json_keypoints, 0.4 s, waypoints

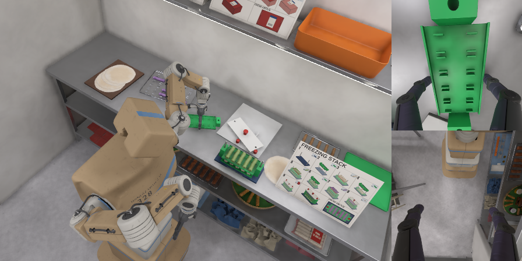R 283 -34 242, 0 0 -100, 0 100 0, 126, tips 0 -74 146, 0 74 147. L -36 645 16, 4 1 -100, -50 87 -1, 99, tips 0 59 147, 0 -56 147. Base. Camera 470 -452 1414, -27 57 -78, 84 53 9
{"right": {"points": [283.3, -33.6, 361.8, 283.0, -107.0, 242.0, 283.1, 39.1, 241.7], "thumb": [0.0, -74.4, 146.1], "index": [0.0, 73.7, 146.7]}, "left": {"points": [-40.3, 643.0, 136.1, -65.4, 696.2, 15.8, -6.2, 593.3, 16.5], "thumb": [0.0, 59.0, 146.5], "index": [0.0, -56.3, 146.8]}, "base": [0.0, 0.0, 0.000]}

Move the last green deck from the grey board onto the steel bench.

{"right": {"points": [283.1, -33.6, 362.5, 282.9, -106.8, 242.6, 283.0, 39.3, 242.3]}, "left": {"points": [-39.3, 642.5, 137.4, -67.3, 702.1, 17.5, -2.7, 588.0, 17.4], "thumb": [0.0, 65.8, 146.5], "index": [0.0, -64.0, 146.8]}, "base": [-0.2, -0.4, 0.000]}
